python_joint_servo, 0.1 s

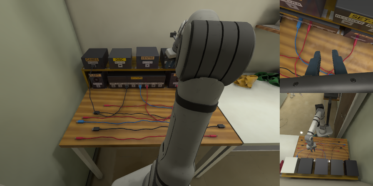R joints 36 9 94 15 60 -43, 524 -272 1028, 38 1 -93, 2 -100 0, 24. Torso joints 319. Base. Head -21 41. Camera 2 119 1359, 70 -27 -66, -36 -93 0
arm.servo_j([0.623, 0.154, 1.636, 0.262, 1.051, -0.745])
arm.gripper.move(0.024)
torso.move(0.319)
base.move(0.000, 0.000, 0.000)
head.move(-0.371, 0.715)

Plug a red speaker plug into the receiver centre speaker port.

arm.servo_j([0.529, 0.107, 1.699, 0.269, 1.037, -0.762])
